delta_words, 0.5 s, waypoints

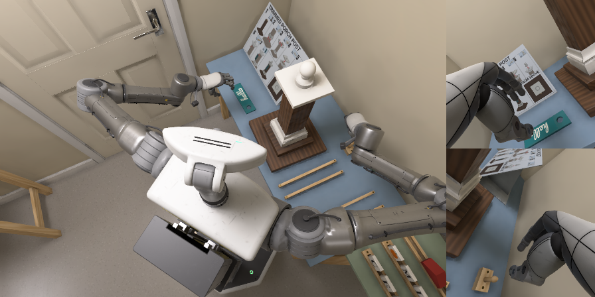R 450 1144 506, 26 96 4, -17 1 99, 17, tips 15 27 134, 16 74 135, 6 47 81, -11 43 71. L -80 1137 725, 34 93 15, -85 37 -38, 54, tips 13 -16 134, 25 -86 135, 6 -86 135, -11 -86 131. Base. Camera 1997, -7 93 36, 100 8 0

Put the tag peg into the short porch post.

R right 41 down 114 near 5 tipaway 1 ccw 15 tipright 4 close 1t500500500i499500500m500500499r500500500 L right 0 close 1t500500500i500500500m500501500r500500500 B500500500
